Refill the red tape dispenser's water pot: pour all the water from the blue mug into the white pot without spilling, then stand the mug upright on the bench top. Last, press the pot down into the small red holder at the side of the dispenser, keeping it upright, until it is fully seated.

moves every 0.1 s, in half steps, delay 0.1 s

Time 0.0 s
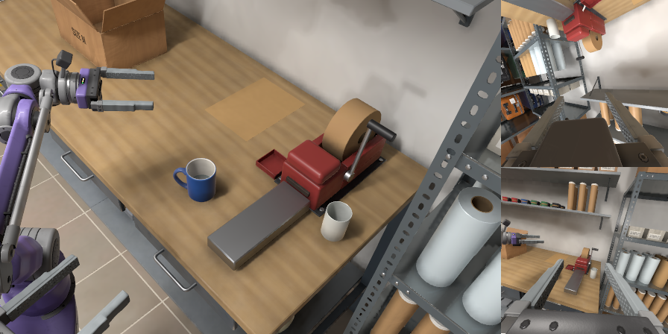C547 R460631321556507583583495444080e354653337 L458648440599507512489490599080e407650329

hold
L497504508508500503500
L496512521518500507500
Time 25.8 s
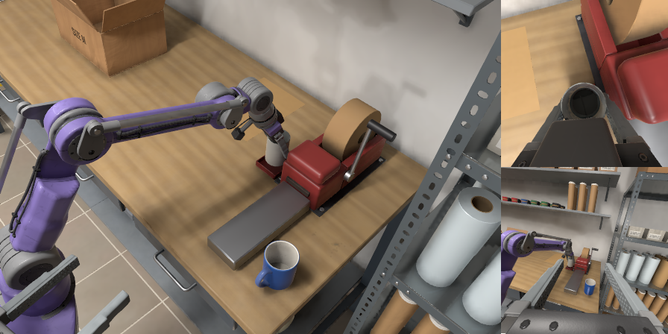C547 R460631321556507583583495444080e354653337 L534721475535591523556500417062e430642400

L500502500
L499506501
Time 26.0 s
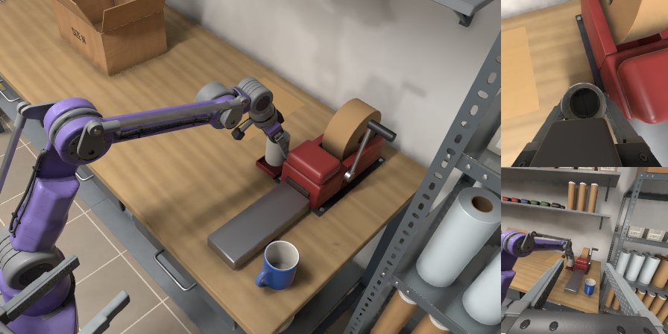C547 R460631321556507583583495444080e354653337 L534721475535591523556500417062e430642400

L500510503
L501510501
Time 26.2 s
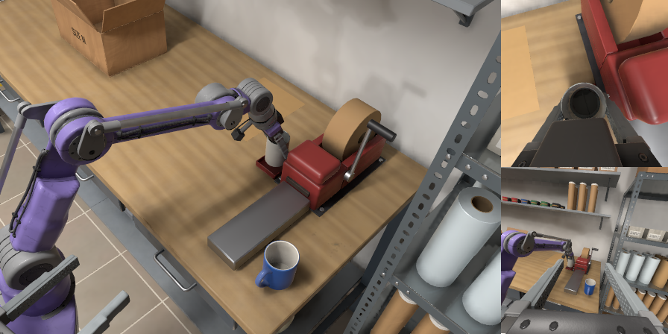C547 R460631321556507583583495444080e354653337 L534722475535591523556500417062e430643400

L500510500
L500510500
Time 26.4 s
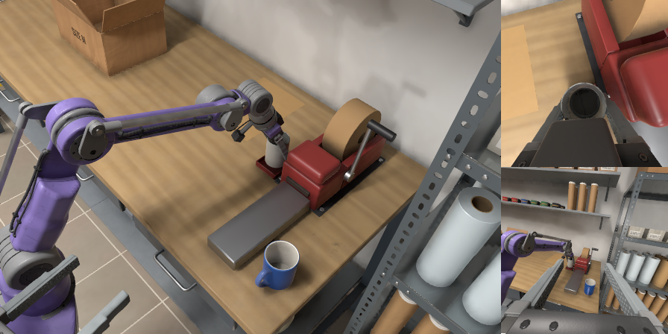C547 R460631321556507583583495444080e354653337 L534724475535591523556500417062e431643400

L500510500
L500510500
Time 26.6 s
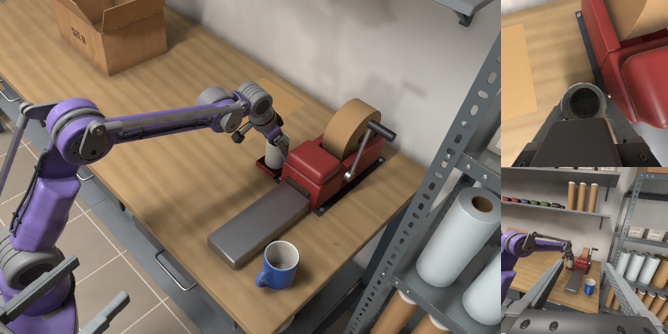C547 R460631321556507583583495444080e354653337 L534725475535591523556500417062e431643400

L500510500
L500510500
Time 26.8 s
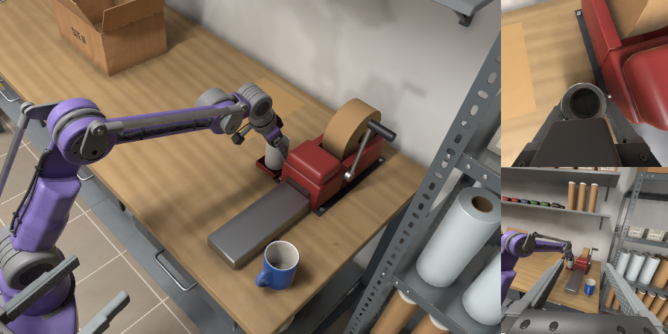C547 R460631321556507583583495444080e354653337 L534726475535591523556500417062e431643401

L500510500
L500510500
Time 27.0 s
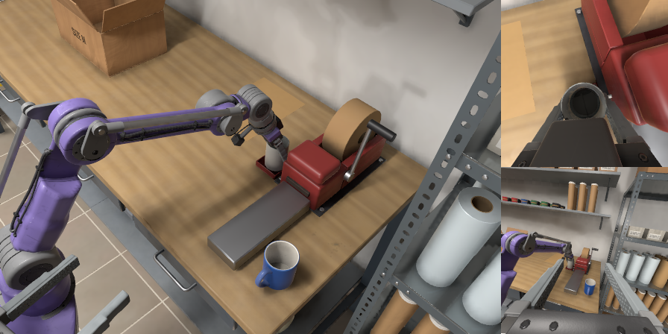C547 R460631321556507583583495444080e354653337 L534727475535591523556500417062e431643401

L499510499
L499510499
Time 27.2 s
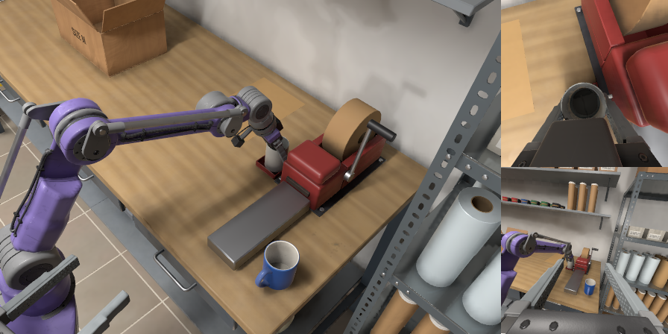C547 R460631321556507583583495444080e354653337 L534729475535591523556500417062e432644401

L500510500
L500500500
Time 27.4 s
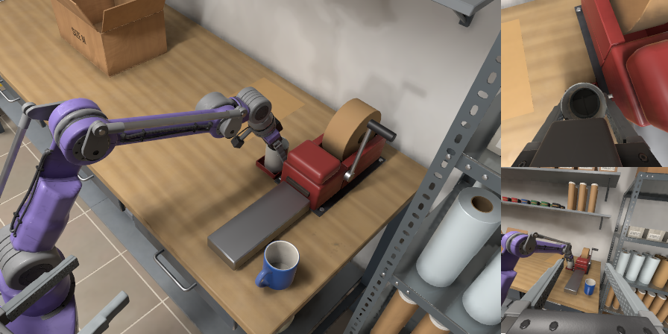C547 R460630321556507583583495444080e354653337 L534729475535591524556500417062e432644401

hold
hold
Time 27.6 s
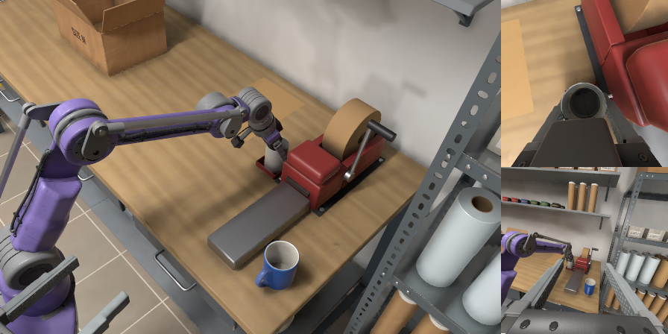C547 R460631321556507583583495444080e354653337 L534729475535591523556500417062e432644401

hold
hold
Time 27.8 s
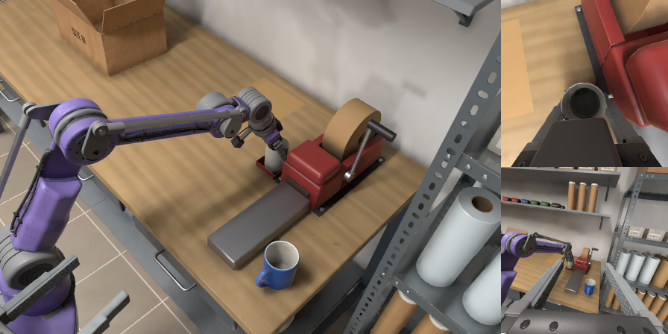C547 R460631321556507583583495444080e354653337 L534729475535591523556500417062e432644401

hold
L500500500500500500511
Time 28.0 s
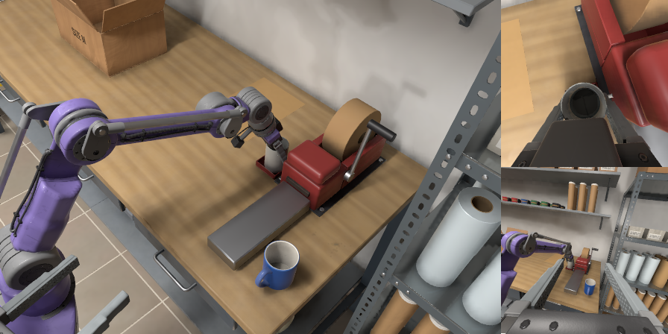C547 R460631321556507583583495444080e354653337 L534729475535591523556500417062e432644401

hold
hold
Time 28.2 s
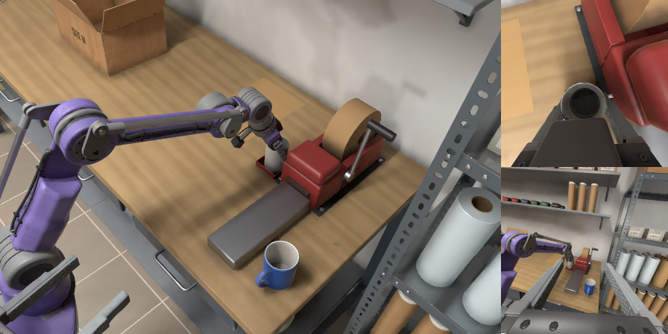C547 R460631321556507583583495444080e354653337 L534729475535591523556500417062e432644401

hold
hold
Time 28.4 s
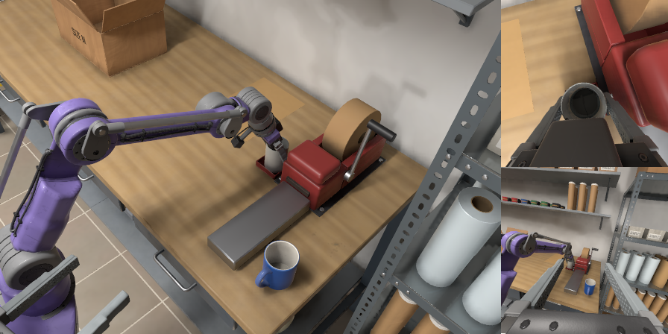C547 R460631321556507583583495444080e354653337 L534729475535591523556500417073e432644401

L499492499
L493482496
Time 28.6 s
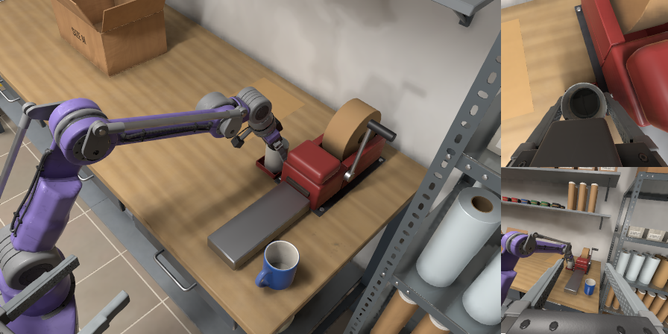C547 R460631321556507583583495444080e354653337 L534728475535591523556500417073e432644401

L489466491
L483452489
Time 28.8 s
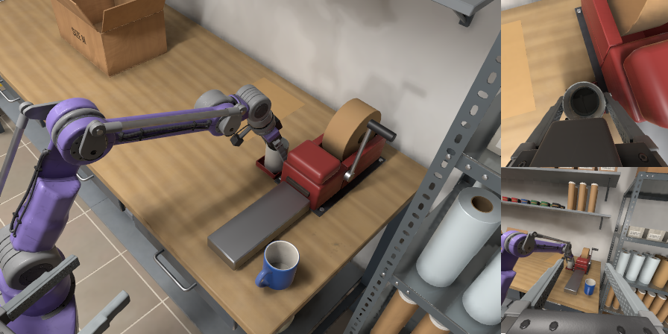C547 R460631321556507583583495444080e354653337 L533726475535591523556500417073e431643400

L477436486
L475424483
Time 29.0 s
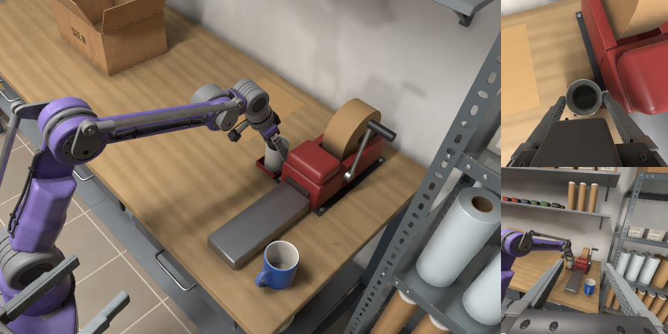C547 R460631321556507583583495444080e354653337 L531720473535591523556500417073e428641399

L473420482
L475424483
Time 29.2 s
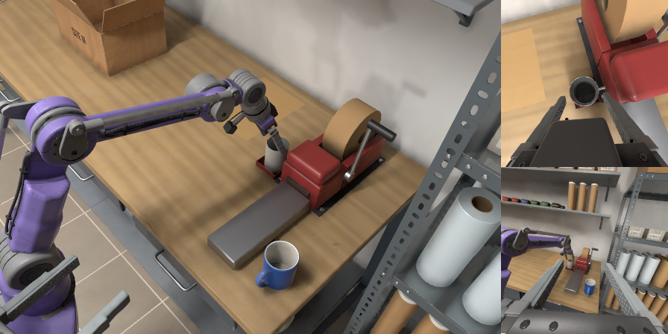C547 R460631321556507583583495444080e354653337 L528711471535591523556500417073e425639396

L477436486
L483450489
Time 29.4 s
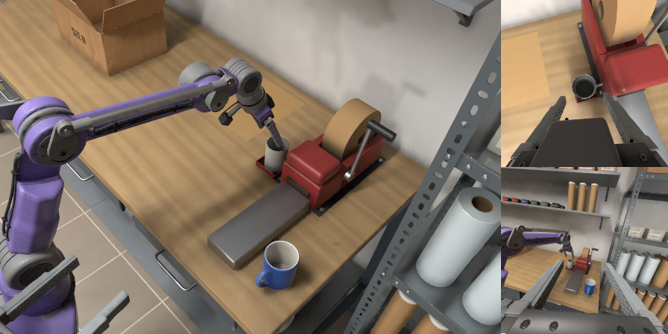C547 R460631321556507583583495444080e354653337 L525703470535591523556500417073e421637393

L490470493
hold
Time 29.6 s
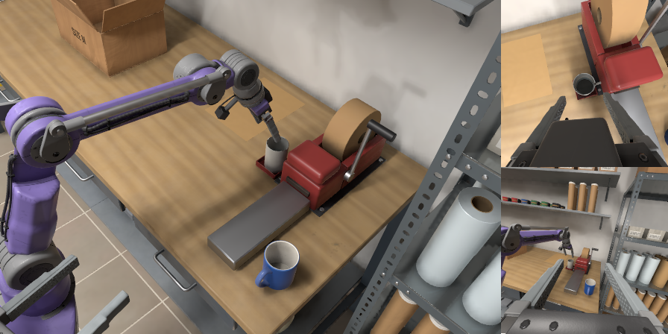C547 R460631321556507583583495444080e354653337 L523698468535591523556500417073e419636392

hold
L500500500
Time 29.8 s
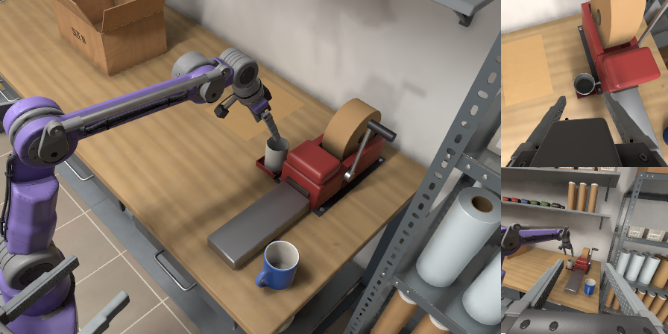C547 R460631321556507583583495444080e354653337 L523698468535591523556500417073e418636391

hold
hold
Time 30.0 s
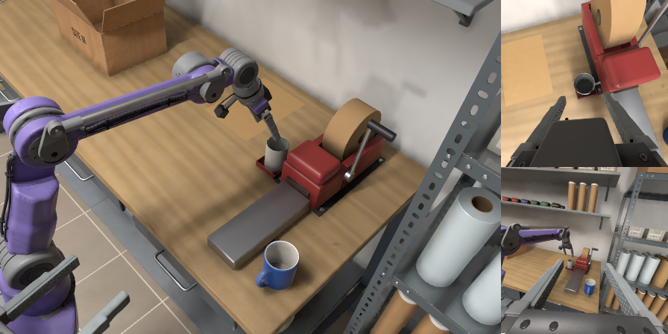C547 R460631321556507583583495444080e354653337 L523698468535591523556500417073e418636391

hold
hold
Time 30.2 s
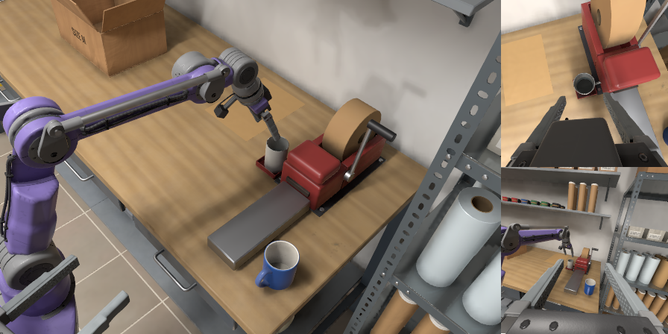C547 R460631321556507583583495444080e354653337 L523698468535591523556500417073e418636391

hold
hold
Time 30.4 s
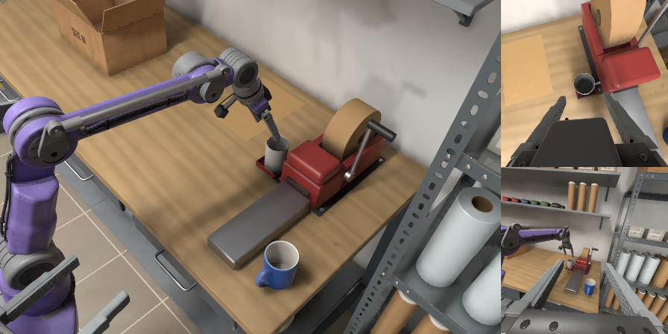C547 R460631321556507583583495444080e354653337 L523698468535591523556500417073e418636391

hold
hold
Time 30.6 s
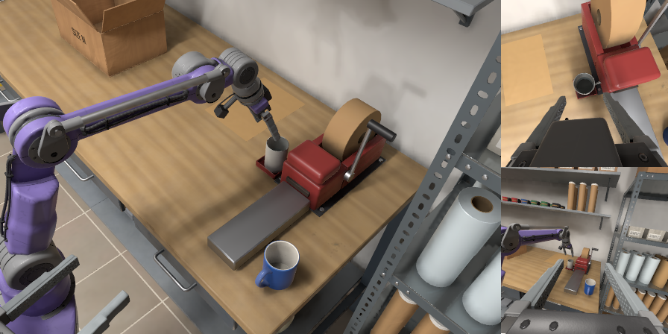C547 R460631321556507583583495444080e354653337 L523698468535591523556500417073e418636391

hold
hold
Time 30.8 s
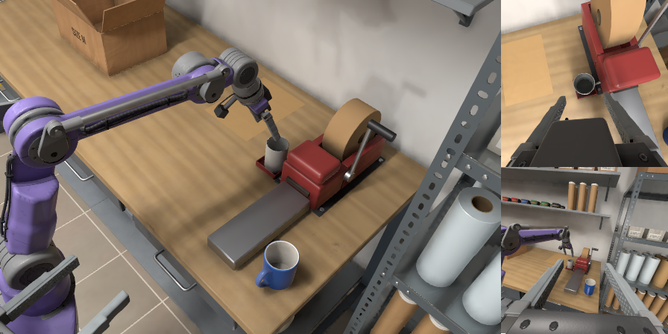C547 R460631321556507583583495444080e354653337 L523698468535591523556500417073e418636391

hold
hold
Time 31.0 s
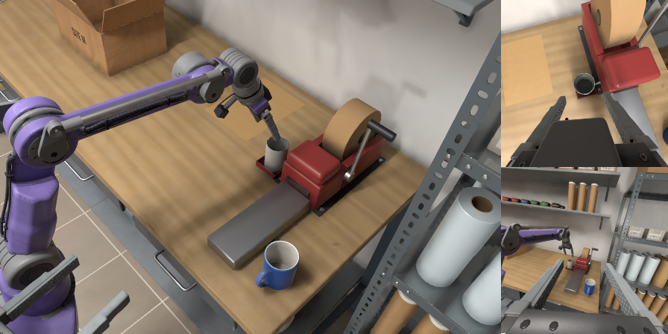C547 R460631321556507583583495444080e354653337 L523698468535591523556500417073e418636391

hold
hold
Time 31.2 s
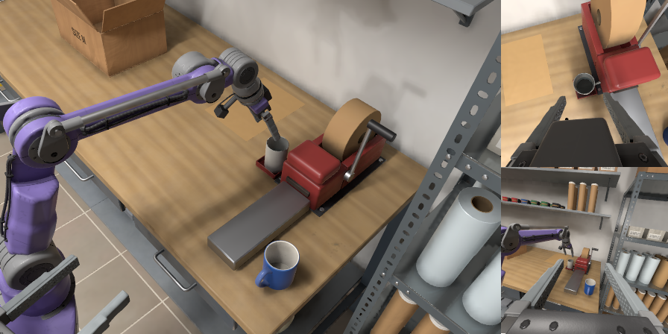C547 R460631321556507583583495444080e354653337 L523698468535591523556500417073e418636391

done
